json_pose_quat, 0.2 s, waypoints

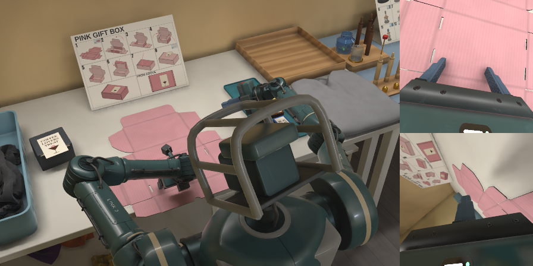R 729 -242 878, 53 73 -44, -54 -12 -84, 0. L 520 37 798, 61 0 -80, 1 -100 0, 90. Base. Camera -465 311 1823, 73 -27 -63, -38 -92 -4
{"right": {"position": [0.729, -0.242, 0.878], "rotation": [0.525, -0.744, 0.409, -0.067], "gripper": 0.000}, "left": {"position": [0.520, 0.037, 0.798], "rotation": [0.001, -0.947, -0.004, -0.320], "gripper": 0.090}, "base": [0.000, 0.000, 0.000]}

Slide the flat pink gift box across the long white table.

{"right": {"position": [0.729, -0.242, 0.877]}, "left": {"position": [0.506, 0.037, 0.791], "rotation": [0.000, -0.952, 0.001, -0.307]}}
